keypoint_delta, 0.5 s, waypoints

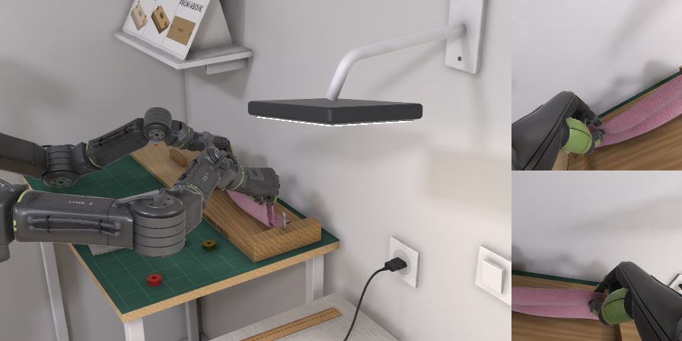R -3 709 1445, 7 88 47, 95 -21 24, 0, tips 15 41 123, 16 57 125, 7 45 63, -10 43 56, -22 42 51. L -93 713 1604, 33 94 -1, -82 29 -49, 0, tips 15 -41 123, 16 -57 125, 7 -45 63, -10 -43 56, -22 -42 51. Base. Camera 805, -1 40 92, 100 3 0

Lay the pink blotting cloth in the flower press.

R472541483491501495491503495t501507497i502491496m500500502r500499502l501499501 L480538488476505485477509485t501494497i502510496m500500502r500501502l501501501 B500500500
